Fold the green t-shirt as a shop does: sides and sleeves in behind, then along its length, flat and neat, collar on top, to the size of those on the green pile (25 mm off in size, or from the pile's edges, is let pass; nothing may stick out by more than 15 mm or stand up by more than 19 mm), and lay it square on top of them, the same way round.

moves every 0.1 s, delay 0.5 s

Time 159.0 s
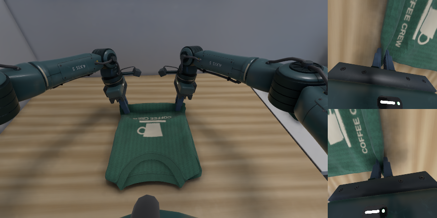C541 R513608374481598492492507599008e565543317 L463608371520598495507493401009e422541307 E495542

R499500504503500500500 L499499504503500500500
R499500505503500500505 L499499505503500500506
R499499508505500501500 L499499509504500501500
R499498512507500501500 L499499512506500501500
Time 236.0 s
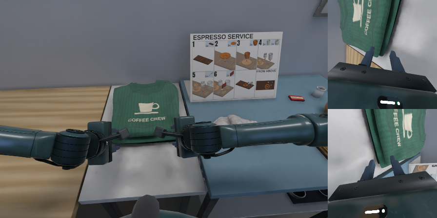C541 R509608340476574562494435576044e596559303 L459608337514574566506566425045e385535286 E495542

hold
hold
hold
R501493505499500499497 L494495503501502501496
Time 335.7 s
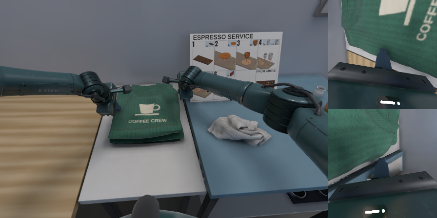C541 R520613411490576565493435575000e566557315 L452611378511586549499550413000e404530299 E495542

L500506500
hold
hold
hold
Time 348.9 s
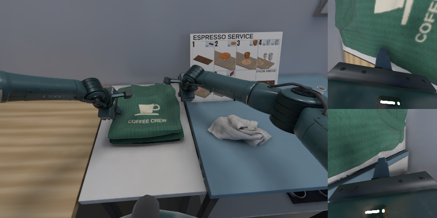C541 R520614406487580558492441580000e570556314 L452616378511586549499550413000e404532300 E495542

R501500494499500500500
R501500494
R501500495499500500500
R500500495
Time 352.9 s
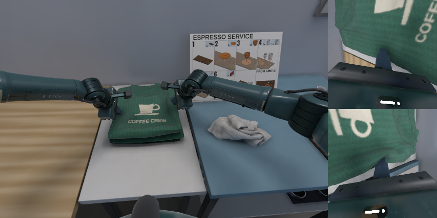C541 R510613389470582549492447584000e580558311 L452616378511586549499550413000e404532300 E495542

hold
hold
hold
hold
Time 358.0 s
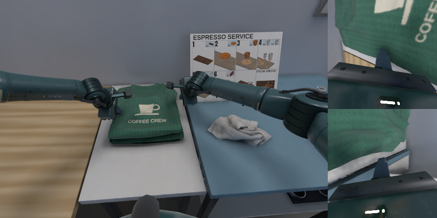C541 R521615402484577562492436577000e577558312 L452616378511586549499550413000e404532300 E495542

R500501505502501500500
R500501506502500500500
R500501506502500500500
R500501506502500499500
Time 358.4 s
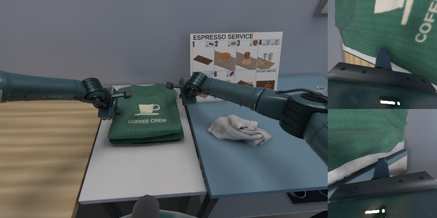C541 R521615404485575564492434575000e575559312 L452616378511586549499550413000e404532300 E495542

R499501505502500499500
R496501502502499501500
R495501500501499502500
R494500500500498502500
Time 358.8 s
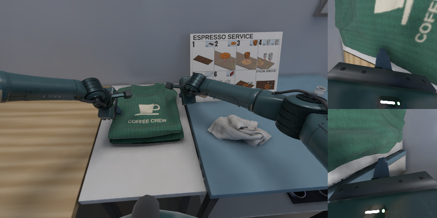C541 R521616407486573567493432573000e574559313 L452616378511586549499550413000e404532300 E495542

R493500500500498502500
R493500500501498502500
R493500499501498503500
R494499499
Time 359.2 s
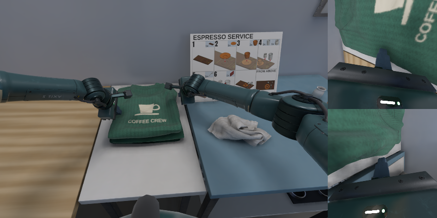C541 R520616409485571569493430571000e572560313 L452616378511586549499550413000e404532300 E495542

R495497500501499501500
R495496500502499501500
R496496500502499501500
R496497499502499501500
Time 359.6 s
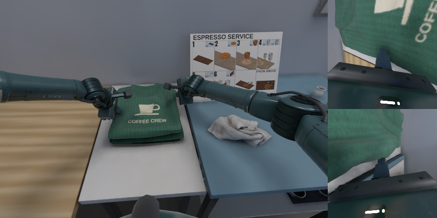C541 R517616409481570569493429570000e571560313 L452616378511586549499550413000e404532300 E495542

R495496499
R495497500501499501500
R495496500502499501500
R495498499
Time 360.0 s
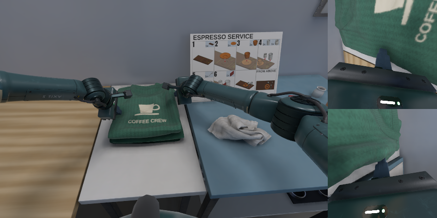C541 R515615408478568570493428569000e572561313 L452616378511586549499550413000e404532300 E495542

R495499499
R494500500
R494500500
R494500499501500500500
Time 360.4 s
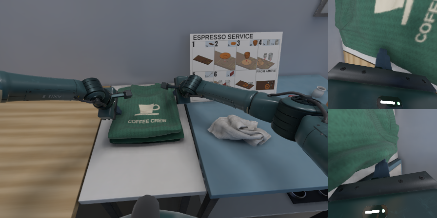C541 R513613408476566571493426567000e572561313 L452616378511586549499550413000e404532300 E495542

R495500499
R495500499
R494500500
R494500500
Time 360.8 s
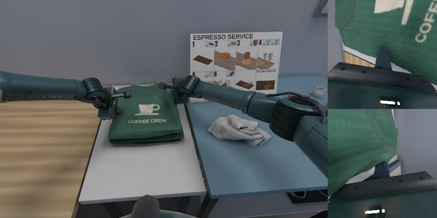C541 R510613408476566571493425566000e571561313 L452616378511586549499550413000e404532300 E495542

R495500500501500501500
hold
R498500499
hold
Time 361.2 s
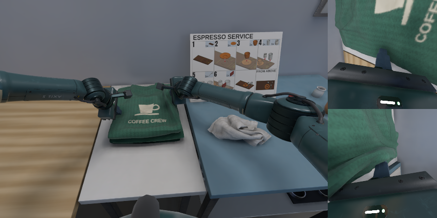C541 R508613408476565572493425566000e569561313 L452616378511586549499550413000e404532300 E495542

hold
hold
hold
hold
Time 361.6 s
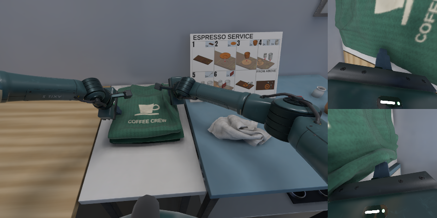C541 R506613408476564573494424565000e568562313 L452616378511586549499550413000e404532300 E495542

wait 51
R504500501499500499500
R508500501
R510500501498501499500
R510500501
R510500502498501499500
R509500501e504494501
R509500500498501499500
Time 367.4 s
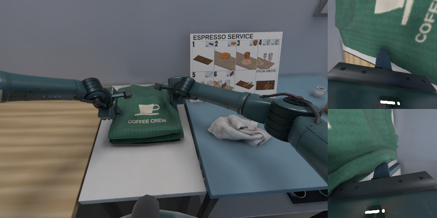C541 R507613408476565572493425565000e568562313 L452616378511586549499550413000e404532300 E495542

R509499499498502498500
R508499499498502497500
R508499500498502498500
R509500500498502498500
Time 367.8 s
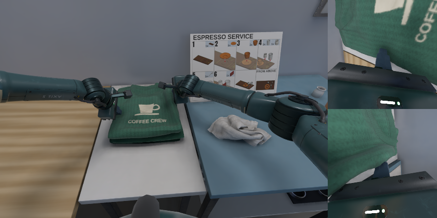C541 R511613408478567571493427567000e570561313 L452616378511586549499550413000e404532300 E495542

R509500499498502497500
R508500499498502498500
R508499500498502498500
R505499500
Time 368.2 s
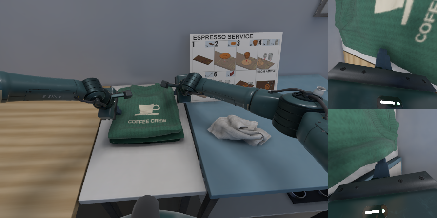C541 R515612408481570569493429570000e572558313 L452616378511586549499550413000e404532300 E495542

hold
hold
hold
R499493500499500500500 L500493499
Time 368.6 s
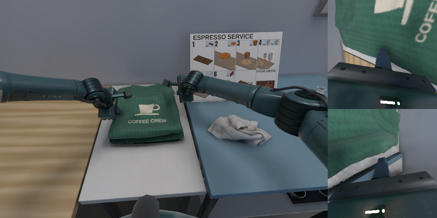C541 R519612407485572568493431572000e573557313 L452616378511586549499550413000e405532300 E495542

R498485499 L500485499499500500500
R498481499499500500500 L500482499
R499483499498500500500 L500483499
R499483500498500500500 L500483499
R498484499 L500483497499499500500
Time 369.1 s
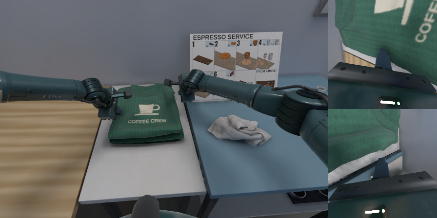C541 R520612407487573567493432573000e573557313 L452616378511586549499550413000e404532300 E495542

R495488499498500500500 L501488491498499500500
R491493500497500501500 L501495485497500500500e497489496
R489495501498499501500 L501498483497500500500e495492495
R489495501498499501500 L501498483497500500500e494495495
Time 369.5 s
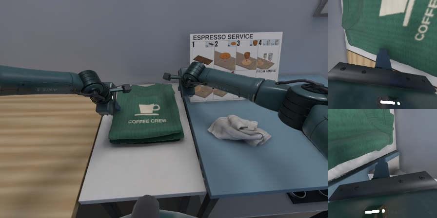C541 R519604407487575565493434575000e574552314 L452608377511587548499549413000e403527298 E495542

R490495500498499501500 L501497482497500500500e494495495
R490495500498499501500 L501498483497500500500e495494495
R494497500 L501499490
R498499500499500500500
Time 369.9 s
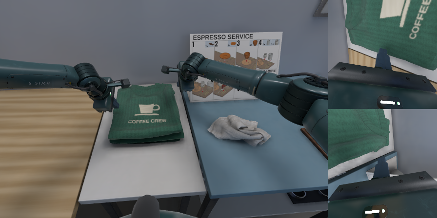C541 R517600407486576563493436576000e572551315 L452604374511588546499547412000e401524297 E495542

L500500500
hold
R500501500
R499503500 L500501500
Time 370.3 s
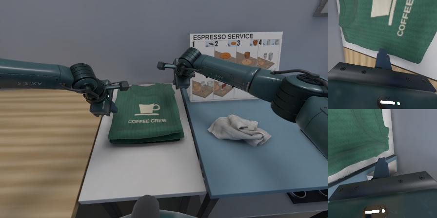C541 R512597407484578560492438578000e568549316 L453602366511590542499543410000e399521295 E495542

R497504500 L500502500
R497505500 L500503500
R497505500
R497505500499500500500 L501502500499500500500
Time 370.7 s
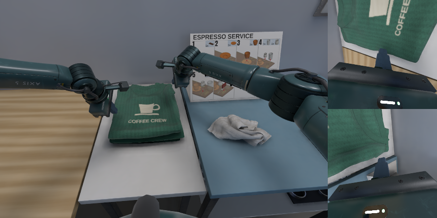C541 R512597407484579560493439579000e568549316 L453602365511590542499542409000e398521294 E495542

R497504501 L501502500
R496504501 L500503500
R496504500 L500502500
R498505500 L500503500
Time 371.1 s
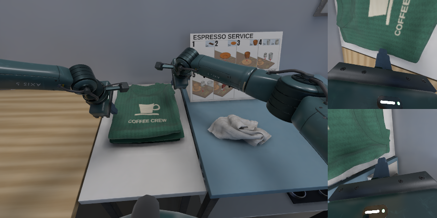C541 R511599407484579560492439579000e567550316 L453603365511590542499542409000e399521295 E495542

R499506500 L500504500
R499506500 L500504500
R499506500 L500504500
R500506499 L500504500
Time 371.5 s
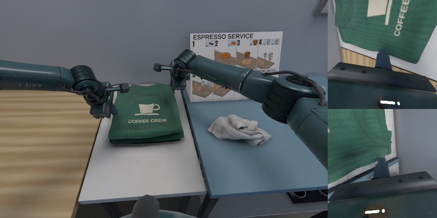C541 R509601407484579559492440579000e564551316 L453604365511590541499542409000e399522295 E495542

R500506499 L500504500
R500505500 L501505500
R499505500 L501505500
R499505500 L500504500
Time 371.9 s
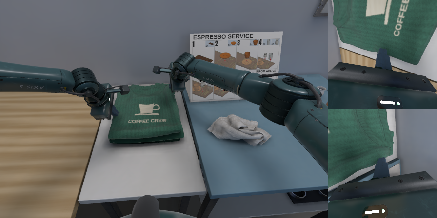C541 R509603407484579559493439579000e563552316 L453606365511590541499542409000e399522295 E495542

R499506500 L500504500
R500506500 L500504500
R500506500 L500504500
R500506500 L500505500
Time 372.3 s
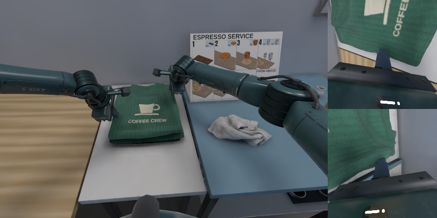C541 R509606407484579559492439579000e563553316 L453608365511590541499542409000e399523296 E495542

R499506500 L500505500
R499505500 L500504500
R500505500 L500504500
R500506500 L500505500e498507500
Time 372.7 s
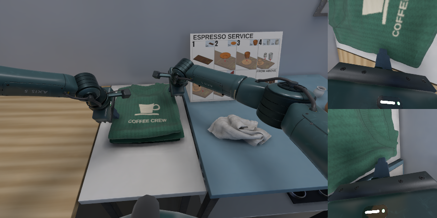C541 R508608407484579559493439579000e562554316 L453609365511590541499542409000e400524296 E495542

R499506500 L500505500e496510499
R499506500 L500504500e496510499
R499506500 L500504500e499505500
R500506500 L500505500
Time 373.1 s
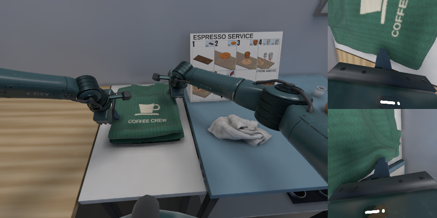C541 R508611407484579559493439579000e561555316 L453611365511590541499542409000e400525297 E495542

R500506500 L501505500
R499505500 L501505500
R499505500 L500504500
R500503500
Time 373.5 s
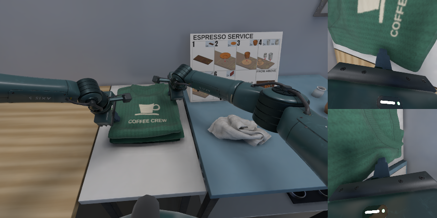C541 R508614407484579559493439579000e560557316 L453614365511590541499542409000e399530297 E495542

hold
hold
hold
hold
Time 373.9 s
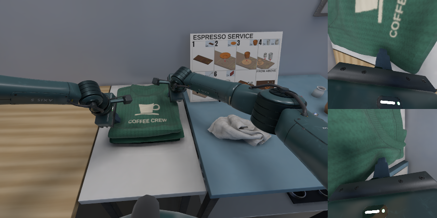C541 R508616407484579559493439579000e559558315 L453615365511590541499542409000e399530297 E495542

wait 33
R500493500499500500500 L500494500
R501485499 L500488500
R501480499499500500500 L499484500501501500500
R501480499 L499484500
R500480499499500500500 L499483500
R501482498498500499500 L499485498
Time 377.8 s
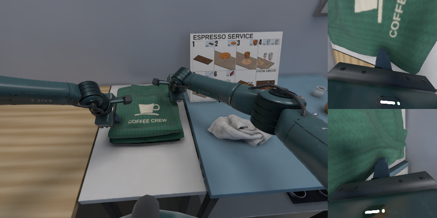C541 R508615407484579559493440579000e560557315 L453614365511590541499542409000e399530297 E495542

R502488493498500499500 L496490492499500499500
R502494486497500500500 L493496486498500499500
R503497483497500500500 L490499483498501499500
R503497483497500500500 L490499483498501499500
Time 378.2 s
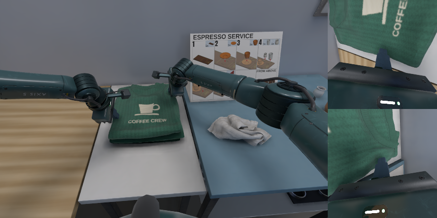C541 R508607406484580558493441580000e562554316 L453608365511590542499542409000e398527295 E495542

R503497483497500500500 L491499483497501498500
R503498484497500500500 L492499483
R502499490 L495500490499500499500
R500500496499500500500 L498500497
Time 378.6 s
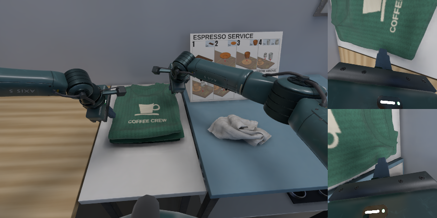C541 R509602401484582554492444582000e567551316 L450605360512591540499541409000e393525291 E495542

R500500500 L500501500499500500500
L500500500
L500500500
L499500501501501500510
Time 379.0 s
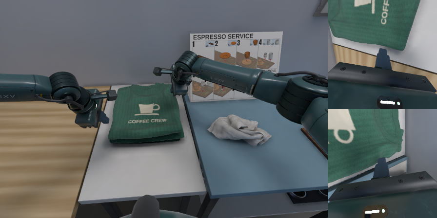C541 R510601395484584552492447584000e572550315 L447604354515592538499538408000e387524287 E495542

R500501500 L496498505506503501506e498496497
R500502500 L492496508510506502507
R500503499 L491495510513507502500
R499503499 L490496510513507503505
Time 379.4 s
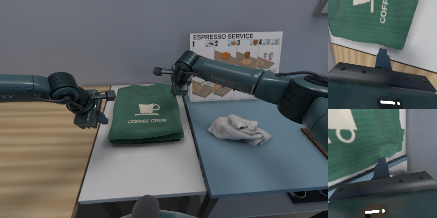C541 R510601395484585551492447585000e572550315 L447604353515592537499537407000e387525287 E495542

R500503499 L490496510513507503500
R500503499 L491496511513507502500
R500503499 L490496510513507502500
R499503500 L490495510513508503504
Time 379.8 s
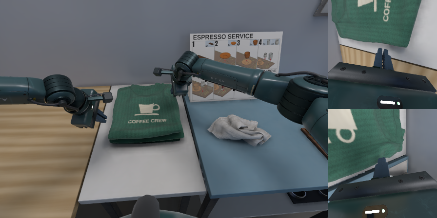C541 R510602395484585551492447585000e572550315 L444603356515588545492547412004e386524285 E495542

R500503500 L491496511513508503500
R500503499 L491495511513507502500
R500503499 L490495511513507502500
R500503499 L490496510513508502507e490520487
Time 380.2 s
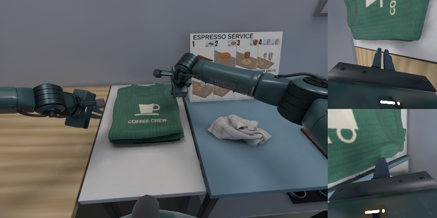C541 R510603394484585551492447585000e572551315 L440601361518578560481563424008e382526281 E495542

R500504500 L490499505512511501500e488521483
R500506500e499501500 L489502501510514501506e489517482
R499507500e498502500 L490503500509516501500e492511485
R499507500 L491503499509516500505e495505490
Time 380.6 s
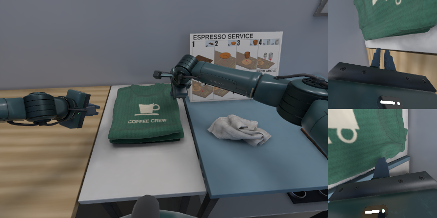C542 R510604394484585551492447585000e572551315 L436599365523565572471575441012e377531276 E495542

R499507500 L490504499509516500500
R500507500 L490504499509517500506
R500507500 L491503500509517500500
R500507500e499501500 L491503499509516500505e505496509
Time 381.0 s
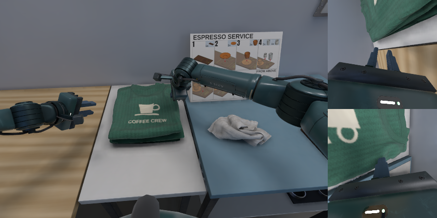C541 R510606394484585551492447585000e572552315 L432599367536554577460583461025e373539270 E495542

R499506500e498503500 L494504496508514499500
R499504500 L497503494507513498505
R499504499 L498504493507512498500
R499504500 L497504493507512497504
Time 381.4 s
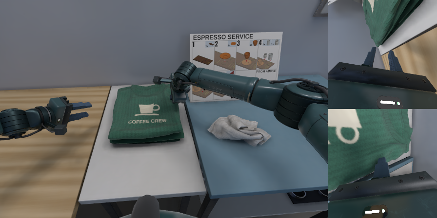C541 R509610394484585551492447585000e571554315 L427601367556542571452587487036e372538269 E495542

R499505500 L497504494506512497500
R500505500 L497504494506512497505
R500505500 L498504493507512497500
R500504500 L498505493507512498505
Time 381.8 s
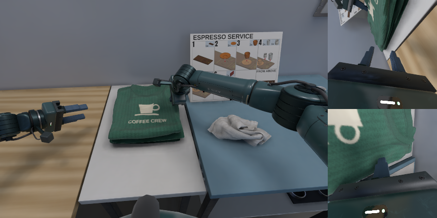C541 R509612394484585551492447585000e571555315 L425603365569534563453588505046e374538271 E495542

R500504500 L498504494507512498500
R500505500 L498503495506511497500
L498503496504507498500
hold
